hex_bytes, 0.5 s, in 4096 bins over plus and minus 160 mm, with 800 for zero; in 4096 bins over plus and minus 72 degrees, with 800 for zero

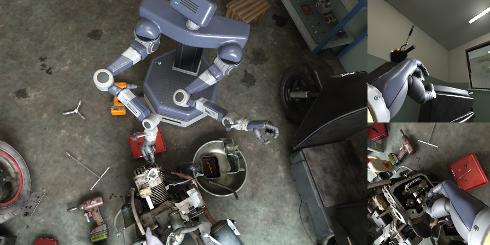R -28 1283 283, 40 43 -81, -54 82 17, 4, tips 15 36 124, 24 54 125, 5 55 124, -10 43 56, -22 42 51. L 512 964 315, 57 -4 -82, -40 86 -32, 12, tips 18 -28 106, 17 -66 108, 6 -43 74, -10 -40 66, -22 -39 60. Base. Camera 1641, 10 92 37, 99 -11 0

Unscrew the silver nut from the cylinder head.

8008008008058077F0DB27FD77081880B85F80E7FE86080F800800800800800800800800800800800800DDC800800800800800800800800800800800800800800800800800800
